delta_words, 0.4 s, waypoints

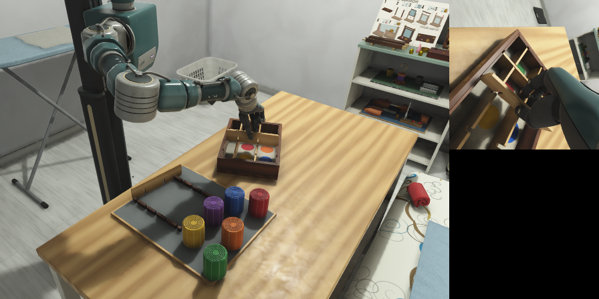R 109 607 982, 23 96 -17, 13 14 98, 0, tips 16 41 124, 23 55 123, 3 54 120, -10 40 66, -21 39 59. Base. Camera 689, 2 56 83, 100 -4 0

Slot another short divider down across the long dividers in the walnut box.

R down 4t502521491i498491495m501492496r500500500l500500500 B500500500
